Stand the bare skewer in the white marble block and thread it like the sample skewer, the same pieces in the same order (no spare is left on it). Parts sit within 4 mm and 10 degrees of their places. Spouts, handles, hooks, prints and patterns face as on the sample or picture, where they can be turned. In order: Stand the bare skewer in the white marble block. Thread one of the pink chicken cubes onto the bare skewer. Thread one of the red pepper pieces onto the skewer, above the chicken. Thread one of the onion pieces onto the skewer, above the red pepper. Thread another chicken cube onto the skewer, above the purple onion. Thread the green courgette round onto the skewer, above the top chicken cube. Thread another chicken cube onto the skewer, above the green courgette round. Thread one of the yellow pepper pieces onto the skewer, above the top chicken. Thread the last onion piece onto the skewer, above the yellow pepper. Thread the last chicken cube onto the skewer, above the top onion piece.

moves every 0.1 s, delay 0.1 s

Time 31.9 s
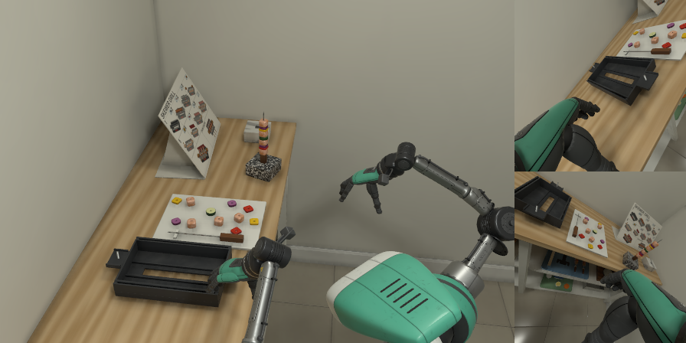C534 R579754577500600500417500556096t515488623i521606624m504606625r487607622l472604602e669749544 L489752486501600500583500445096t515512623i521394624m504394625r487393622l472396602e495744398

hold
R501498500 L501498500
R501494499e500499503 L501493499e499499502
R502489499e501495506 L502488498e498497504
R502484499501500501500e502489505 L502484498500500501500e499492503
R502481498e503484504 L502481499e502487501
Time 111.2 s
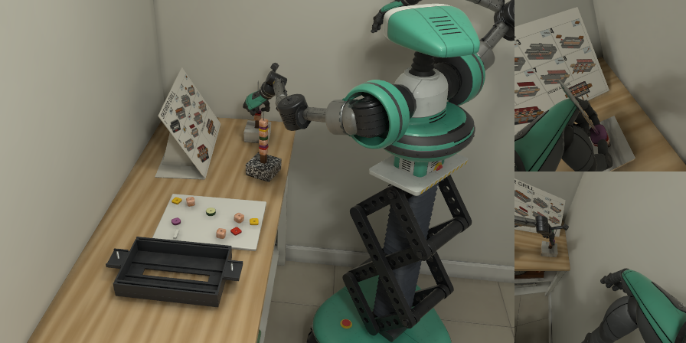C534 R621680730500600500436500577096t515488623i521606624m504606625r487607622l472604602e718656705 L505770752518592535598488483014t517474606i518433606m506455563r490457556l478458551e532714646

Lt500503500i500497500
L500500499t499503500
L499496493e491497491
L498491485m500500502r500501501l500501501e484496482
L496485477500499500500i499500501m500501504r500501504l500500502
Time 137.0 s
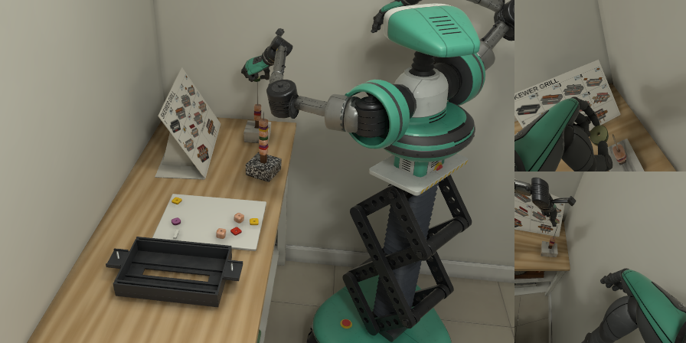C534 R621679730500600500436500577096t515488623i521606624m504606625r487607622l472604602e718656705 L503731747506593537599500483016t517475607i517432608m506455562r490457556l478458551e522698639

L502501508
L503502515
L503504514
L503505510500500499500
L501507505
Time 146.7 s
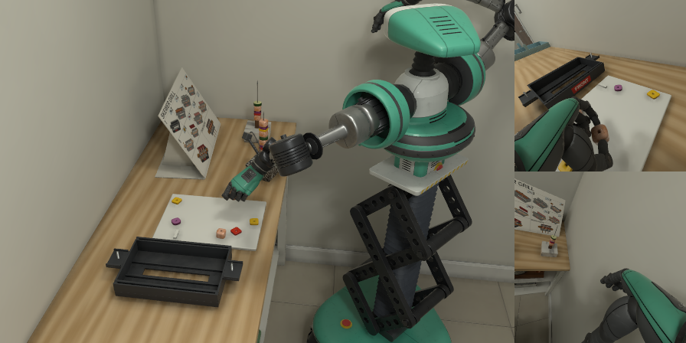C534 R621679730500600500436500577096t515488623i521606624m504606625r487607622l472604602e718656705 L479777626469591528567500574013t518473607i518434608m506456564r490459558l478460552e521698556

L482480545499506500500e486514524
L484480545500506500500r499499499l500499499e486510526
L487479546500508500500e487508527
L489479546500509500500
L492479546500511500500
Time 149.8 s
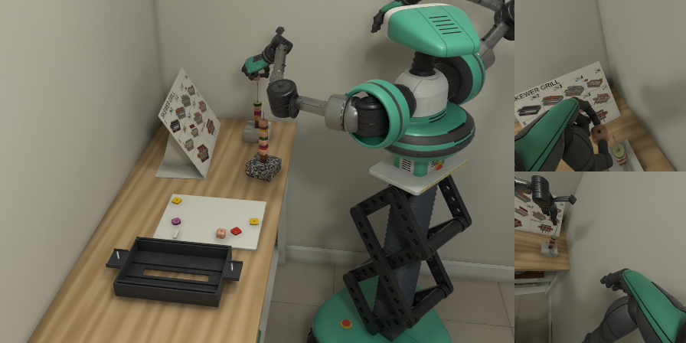C534 R621679730500600500436500577096t515488623i521606624m504606625r487607622l472604602e718656705 L503729747506593537599500483013t518473607i518434608m506455563r490458556l478458551e523698639

L503503514
L503504514
L502506510
L501507504
L500509500
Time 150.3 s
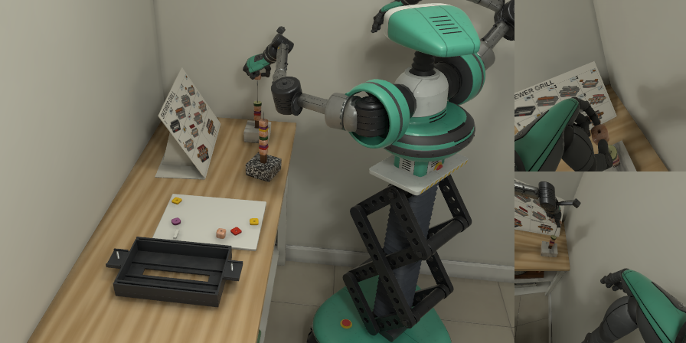C534 R621680730500600500436500577096t515488623i521606624m504606625r487607622l472604602e718656705 L504732752506593537599500483013t518473607i518434608m506455563r490458556l478458551e527699644

L500510500
L500511500
L500514500
L500517500
L500520500
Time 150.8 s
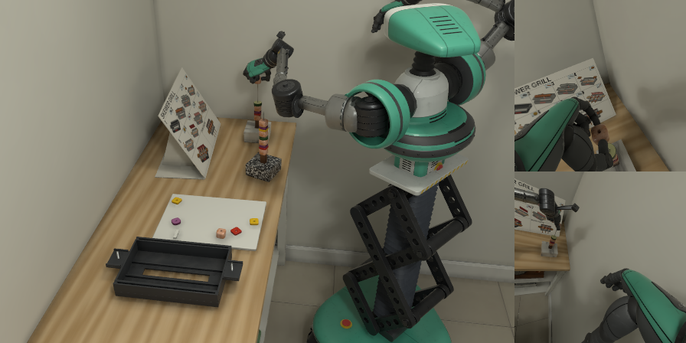C534 R621679729500600500436500577096t515488623i521606624m504606625r487607622l472604602e718656705 L505737752506592538599501483013t518473607i518434608m506455563r490458556l478458551e527702644

L500523500
L500524500
L500525500e501507500
L500525500
L499525500
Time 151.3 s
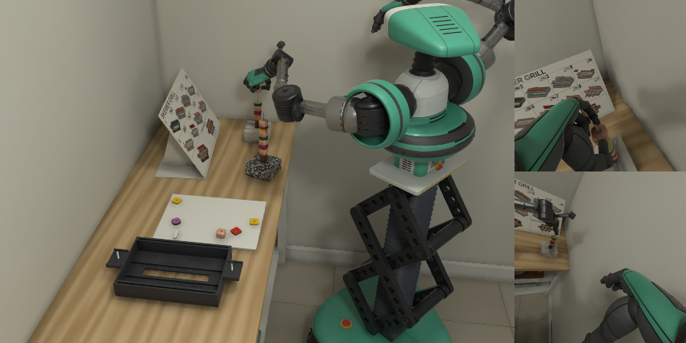C534 R621679729500600500436500577096t515488623i521606624m504606625r487607622l472604602e718656705 L505747752506592538599501483013t518473607i518434608m506455563r490458556l478458551e527706643

L500524500
L500522500
L500518500
L500513500
L500508500
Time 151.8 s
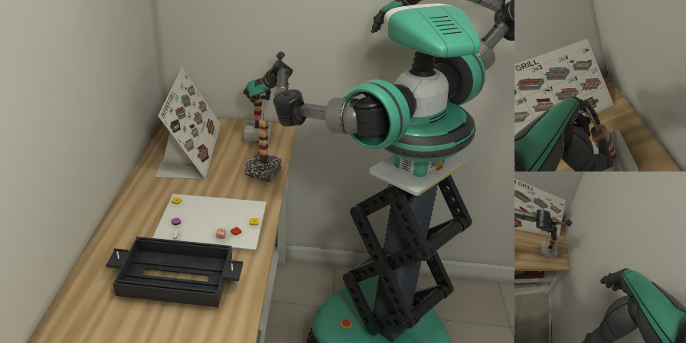C534 R621679729500600500436500577096t515488623i521606624m504606625r487607622l472604602e718656705 L505757752506592538599501483013t518473606i518434608m506455563r490458556l478458551e529709644

L500506499
hold
hold
hold
hold
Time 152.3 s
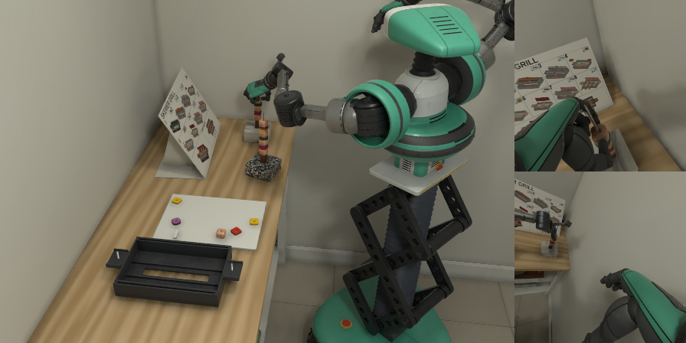C534 R621679729500600500436500577096t515488623i521606624m504606625r487607622l472604602e718656705 L505757752506592538599501483013t519473606i518434608m506455563r490458556l478458551e529710643

hold
L500502500t500492497i501509496
L499500500t500499500i500502500
Lt500501500i500499500
Lt500502500i500498500
Lt500503500i500498500
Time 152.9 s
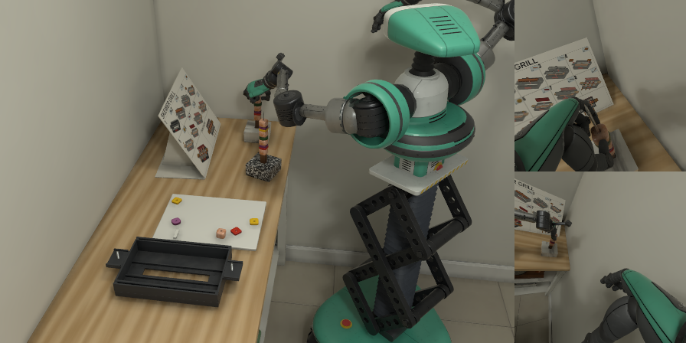C534 R621679730500600500436500577096t515488623i521606624m504606625r487607622l472604602e718656705 L504757752506593537599501483015t519474607i518432608m506455563r490458556l478458551e529709644

Lt500503500i500498500
Lt499504500i500497500
Lt499502500m500500501r500500501l500500501
Lt499500500i499498500m500501505r500500503l501502503
L500497495t499499500m500502507r500501503l501503504
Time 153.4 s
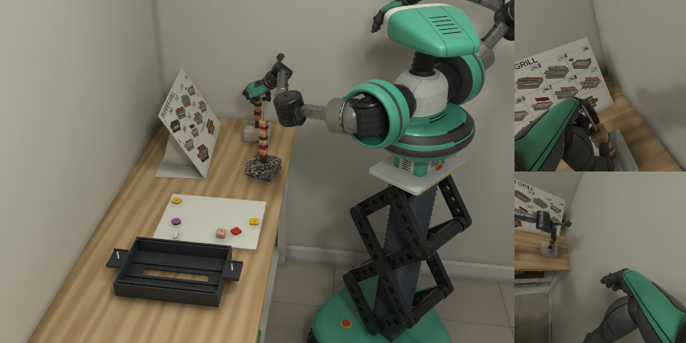C534 R621679730500600500436500577096t515488623i521606624m504606625r487607622l472604602e718656705 L504757752506593537599500483021t518478607i518429608m506456564r490458557l478459552e529710644

L499493488i499500500m500502508r500502507l500501504
L496489480m500500506r500501505l500500502
L494484472500499499500m500499504r500500504l500500502
L489483465500495499500t499504500i499496500r500500502e480493470
L481487460500490500500r500500502l501500502e482493469
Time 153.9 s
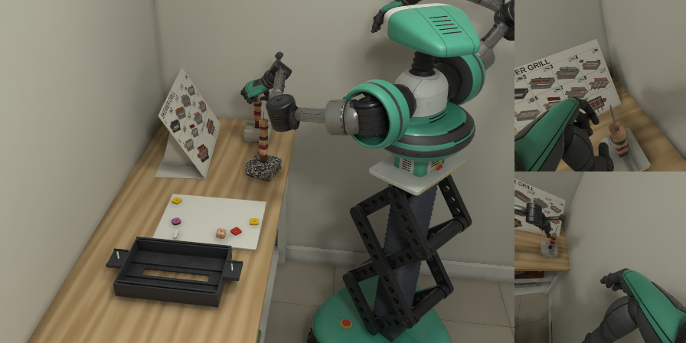C534 R621679730500600500436500577096t515488623i521606624m504606625r487607622l472604602e718656705 L501751740505592538599500487021t517478607i517428608m506457573r490460564l478460557e520708632

L476490456500486500500m500500501r500500502e484496469
L473492455500484500500l501500502e487497470
L471495455500484500500e489498470
L470497455500485500500e491498469
L471501455500487500500l500501501e492498468
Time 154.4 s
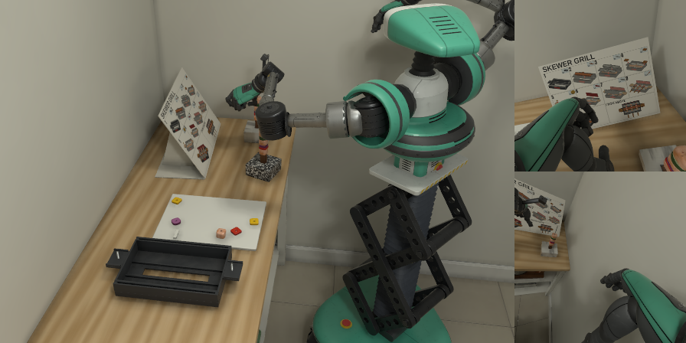C534 R621680730500600500436500577096t515488623i521606624m504606625r487607622l472604602e718656705 L485747716494592538599501514025t516481606i516425608m506457574r490460566l479460559e513707615

L471503455500489500500
L471507455500490500500
L472508456500491500500
L473511456500491500500
L473513456500490500500
